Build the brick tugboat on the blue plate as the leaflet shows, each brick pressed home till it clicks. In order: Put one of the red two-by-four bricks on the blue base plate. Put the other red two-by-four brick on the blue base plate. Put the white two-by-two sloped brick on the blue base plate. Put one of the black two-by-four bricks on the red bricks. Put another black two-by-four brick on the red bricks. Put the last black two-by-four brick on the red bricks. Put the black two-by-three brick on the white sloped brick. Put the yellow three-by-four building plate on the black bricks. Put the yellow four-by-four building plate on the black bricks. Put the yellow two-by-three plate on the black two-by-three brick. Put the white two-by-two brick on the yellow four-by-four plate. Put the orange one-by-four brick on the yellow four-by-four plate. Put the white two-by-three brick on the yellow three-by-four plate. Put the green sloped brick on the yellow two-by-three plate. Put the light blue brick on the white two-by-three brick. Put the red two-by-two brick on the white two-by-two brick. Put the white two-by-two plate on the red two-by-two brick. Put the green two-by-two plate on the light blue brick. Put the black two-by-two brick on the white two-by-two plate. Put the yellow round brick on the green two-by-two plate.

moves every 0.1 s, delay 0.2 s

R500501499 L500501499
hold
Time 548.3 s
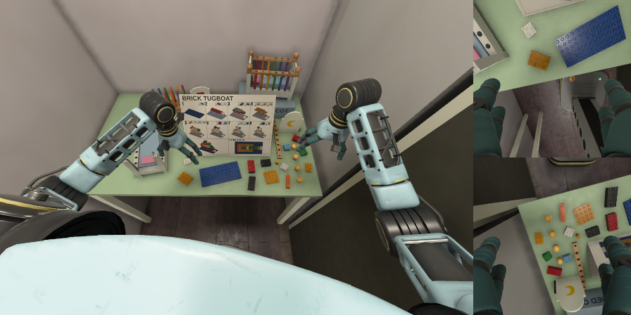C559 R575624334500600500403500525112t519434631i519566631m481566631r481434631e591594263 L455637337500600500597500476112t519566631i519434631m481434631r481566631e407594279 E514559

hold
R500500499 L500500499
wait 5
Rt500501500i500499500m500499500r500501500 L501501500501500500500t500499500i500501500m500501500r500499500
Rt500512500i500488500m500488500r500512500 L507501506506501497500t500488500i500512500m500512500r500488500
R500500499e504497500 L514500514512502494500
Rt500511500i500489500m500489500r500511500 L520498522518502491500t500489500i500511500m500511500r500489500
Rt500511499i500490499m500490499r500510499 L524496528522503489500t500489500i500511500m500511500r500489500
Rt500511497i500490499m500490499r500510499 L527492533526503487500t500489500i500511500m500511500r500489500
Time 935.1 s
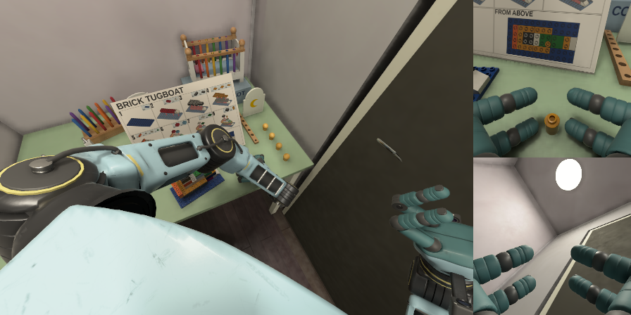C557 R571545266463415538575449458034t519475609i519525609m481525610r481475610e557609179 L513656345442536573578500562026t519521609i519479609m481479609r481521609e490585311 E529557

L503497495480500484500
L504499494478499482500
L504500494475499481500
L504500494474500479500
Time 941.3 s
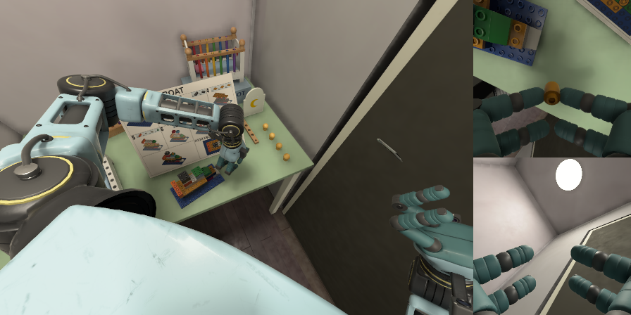C557 R571545266463415538575449458034t519475609i519525609m481525610r481475610e558609179 L500637332501600501553499585011t519513609i519486609m481490607r481511607e427561325 E529557

L461485486499479501500r500499500
L470496489499483501500t500497498i500505497
L480509492499489501500
L487516496
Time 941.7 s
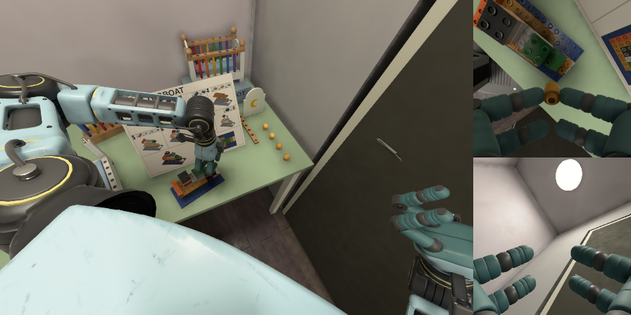C557 R571545266463415538575449458034t519475609i519525609m481525610r481475610e558609179 L483627327500600501524499597012t519513609i519486609m481490607r481511607e410555315 E529557

L493515498t500498499i500504498
L497510499500499500500m500499500r500501500
hold
hold
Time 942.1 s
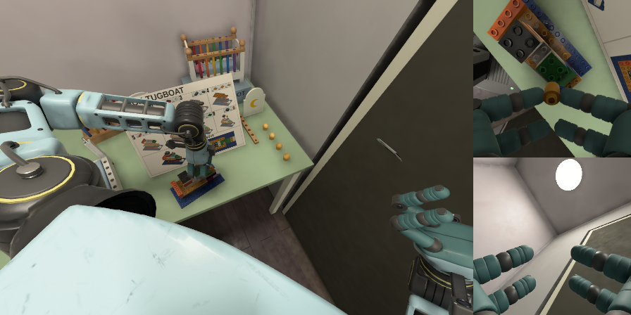C557 R571545266463415538575449458034t519475609i519525609m481525610r481475610e558609179 L478630325500600500515500599011t519513609i519486609m481490607r481510607e406554311 E529557

hold
L502503500
L503505500m500501500r500499500
L503510500i500505497
L501514499t500497498
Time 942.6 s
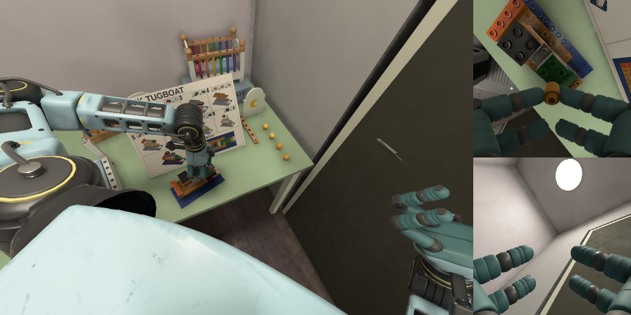C557 R571545266463415538575449458034t519475609i519525609m481525610r481475610e558609179 L478631325500600500514500599011t519513609i519486609m481489607r481511607e406554311 E529557

L500516499
L500515499t500498499i500504498
L500511500m500499500r500501500
L500508499
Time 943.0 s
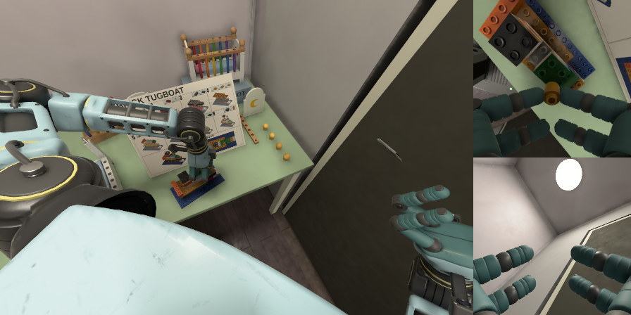C557 R571545266463415538575449458034t519475609i519525609m481525610r481475610e558609179 L478635325500600500514500599011t519513609i519486609m481490607r481510607e407556312 E529557

L499505500
L499503501
L500501501
L501501501m500501500r500499500
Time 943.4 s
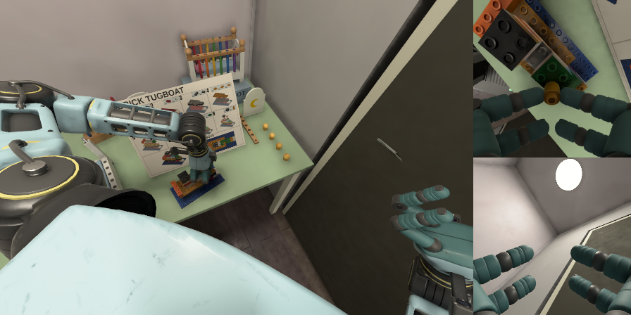C557 R571545266463415538575449458034t519475609i519525609m481525610r481475610e558609179 L478638325500600500514500599011t519513609i519486609m481489607r481511607e408556313 E529557

L502501500
L502501498
hold
L500501497
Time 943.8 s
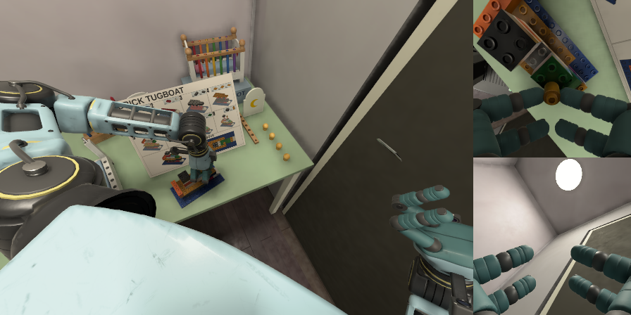C557 R571545266463415538575449458034t519475609i519525609m481525610r481475610e558609179 L478638325500600500514500599011t519513609i519486609m481490607r481511607e408557313 E529557

L498501498m500499500r500501500
hold
L498501500i500503498m500499501
L499501501
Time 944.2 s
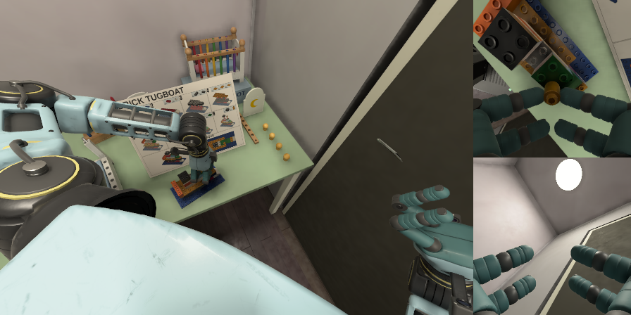C557 R571545266463415538575449458034t519475609i519525609m481525610r481475610e558609179 L478638324500600500514500599011t519513609i519486609m481490607r481511607e408557313 E529557

Li500504498
L501502500m500501500
Lm500501499
L501503500
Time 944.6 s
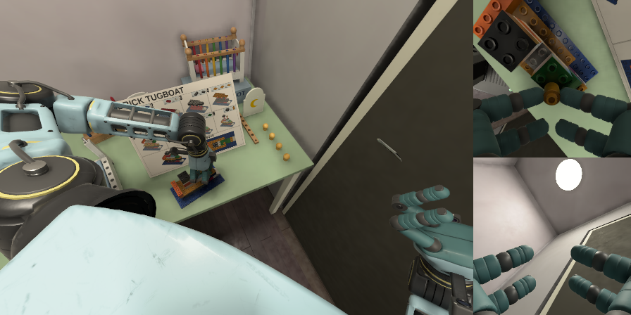C557 R571545266463415538575449458034t519475609i519525609m481525610r481475610e558609179 L478638325500600500514500599012t519513609i519486609m481489608r481511607e408556313 E529557

L500503500
hold
hold
Lt500499499i500502499
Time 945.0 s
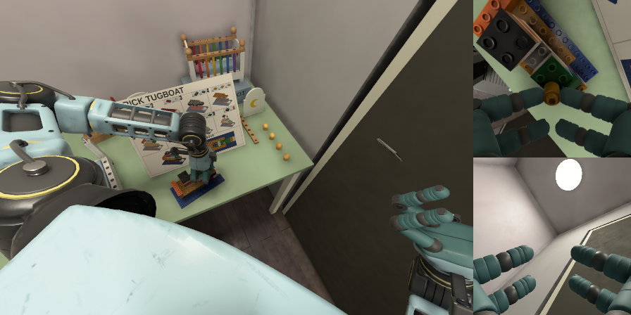C557 R571545266463415538575449458034t519475609i519525609m481525610r481475610e558609179 L478638325500600500514500599011t519513609i519486609m481490607r481511607e408557313 E529557

Lt500500501i500500501
Lt500502500i500498500m500498500r500502500
Lt500504500i500496500m500495500r500505500
Lt500506500i500494500m500492501r500507501
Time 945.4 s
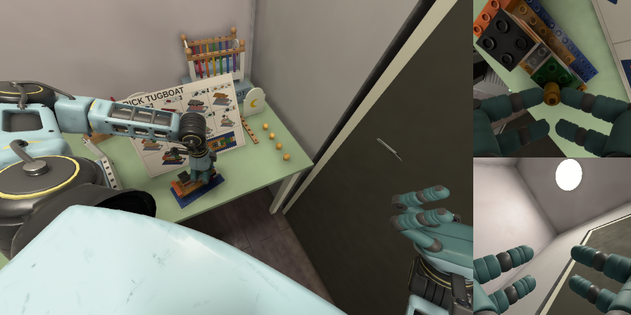C557 R571545266463415538575449458034t519475609i519525609m481525610r481475610e558609179 L478638325500600500514500599012t519514609i519485609m481490607r481511607e408557313 E529557

Lt500505500m500493501r500506501
Lt500502500i500498500m500495501r500504501
Lm500497501
L500500499
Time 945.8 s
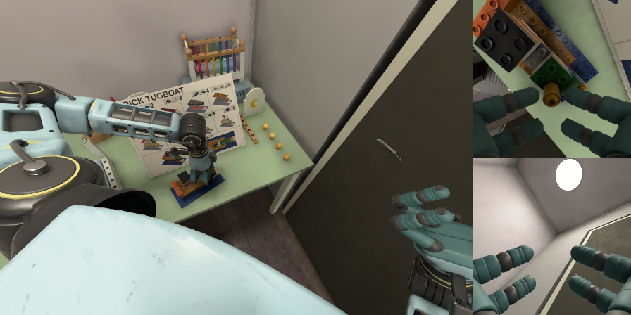C557 R571545266463415538575449458034t519475609i519525609m481525610r481475610e558609179 L478638325500600500514500599024t519520609i519480609m481483608r481518608e408557313 E529557

L500499499
L500496499
L500491500
L500487500t500498499i500503498m500502499r500498499
L500485500t500493496i500510494m500509495r500491495
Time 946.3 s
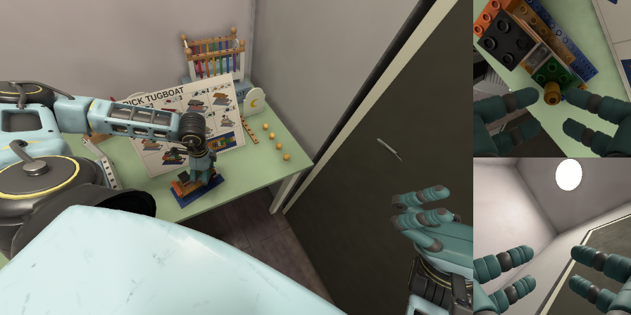C557 R571545266463415538575449458034t519475609i519525609m481525610r481475610e558609179 L478638325500600500514500599023t519520609i519480609m481481609r481519608e408557313 E529557

L500488499t500498499i500504498m500503499r500497499
L500493499t500493496i500510494m500511494r500490494
Lt500499501i500501501m500501501r500499501
Lt500495498i500507497m500508497r500492497
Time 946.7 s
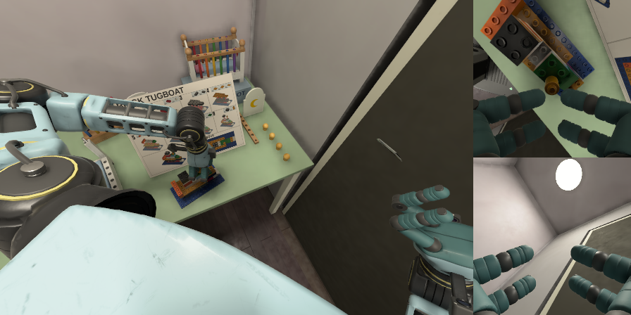C557 R571545266463415538575449458034t519475609i519525609m481525610r481475610e558609179 L478633325500600500514500599013t519515607i519486606m481486606r481514606e407555312 E529557

L500500499t500498503i500501505m500501504r500499505
Lt500497503i500501504m500501504r500499504
L500499500t500498503i500501504m500501504r500499504
Lt500496501i500503502m500503502r500497502
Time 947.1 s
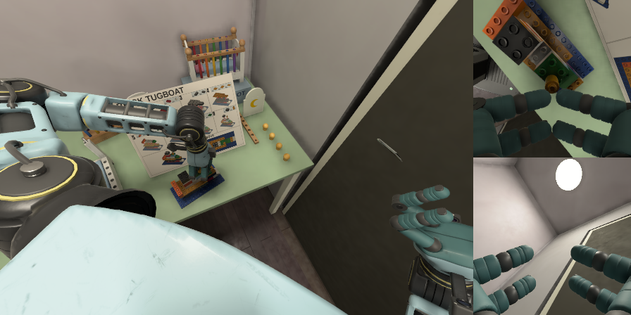C557 R571545266463415538575449458034t519475609i519525609m481525610r481475610e558609179 L478632325500600500514500599004t519511607i519491606m481491606r481509606e407555312 E529557

Lt500495500i500504501m500504501r500496501
Lt500499499i500501499m500501499r500499499
Lt500495496i500508494m500509494r500491494
Lt500493494i500511491m500511491r500489491
Lt500492494i500512491m500512490r500488490
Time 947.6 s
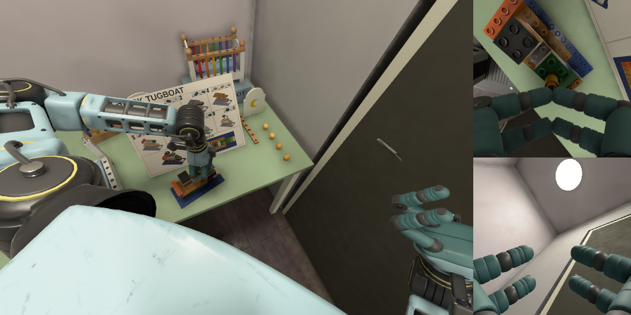C557 R571545266463415538575449458034t519475609i519525609m481525610r481475610e558609179 L478632325500600500514500599000t519507608i519494608m481494609r481506609e407555312 E529557

Lt500496498i500506496m500507495r500493495
Lt500501500i500500499m500501499r500499499
Li500499500m500500499r500500499
hold
L501502499
L501503498
L501505498i500501499
L500506499
L500508499
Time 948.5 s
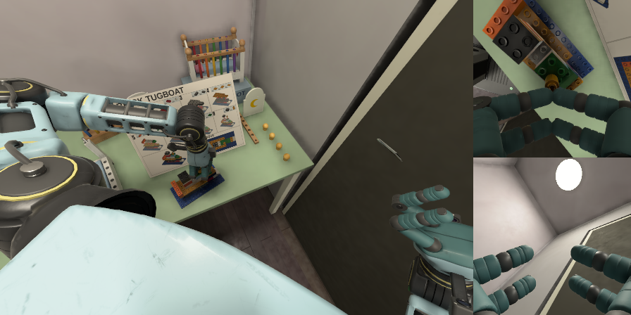C557 R571545266463415538575449458034t519475609i519525609m481525610r481475610e558609179 L478632325500600500514500599000t519507608i519493608m481493608r481507608e407555312 E529557

L500509499t500499500
L500510499
L500511500t500497499i500505498m500505497r500495497
L499509500t500492495i500512491m500512490r500488490
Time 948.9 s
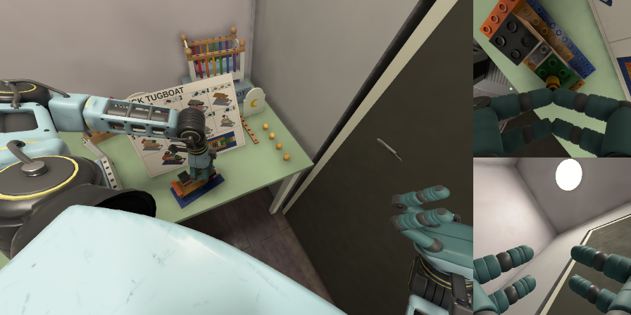C557 R571545266463415538575449458034t519475609i519525609m481525610r481475610e558609179 L479635324500600500514500599000t519507608i519494608m481493608r481507608e407556312 E529557

Lt500489491i500518485m500518482r500482482
L499503499t500489492i500517485m500518482r500482482
L499497499
L499491499i500517487m500518483r500482483
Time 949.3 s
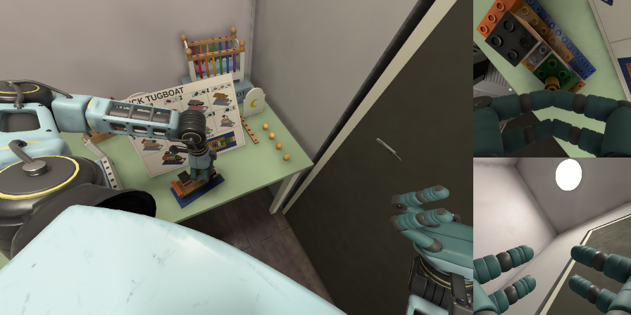C557 R571545266463415538575449458034t519475609i519525609m481525610r481475610e557609179 L478636325499600501514500599000t519505605i519496605m481495607r481505607e408556313 E529557

L499487499t500489492i500517486
L500489499i500517485
Li500517484
hold
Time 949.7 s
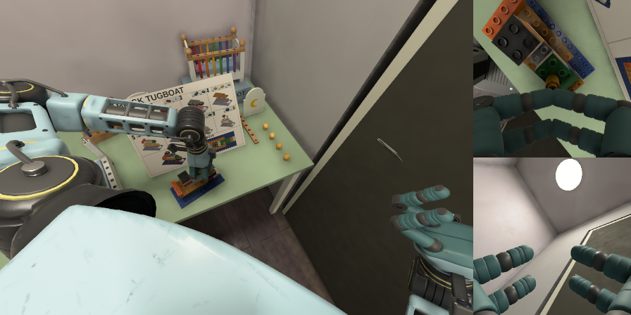C557 R571545266463415538575449458034t519475609i519525609m481525610r481475610e558610179 L478633324500600500514500599000t519505607i519496607m481495607r481505607e407555312 E529557

hold
hold
L498489500t500490491i500516484m500516483r500483483
L493477500t500498499i500507495m500508494r500492494
L480463501t500516508i500485508m500486507r500514507
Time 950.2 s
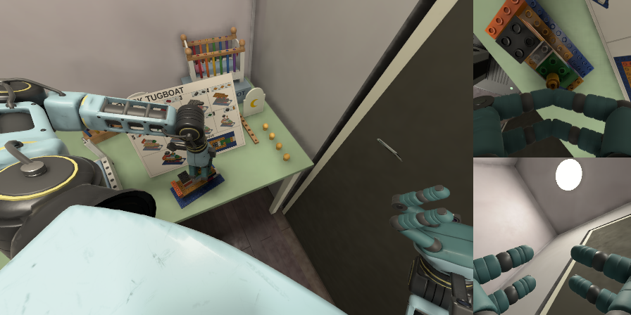C557 R571545266463415538575449458034t519475609i519525609m481525610r481475610e558609179 L478632324500600500514500599000t519505607i519496607m481495607r481505607e407555312 E529557

L466455501t500529511i500468511m500468511r500532511
L454449501i500466510m500467510r500533510e465476450
L449447501t500520505i500476506m500476506e467481443
L451451500t500509502i500489502m500489502r500511502
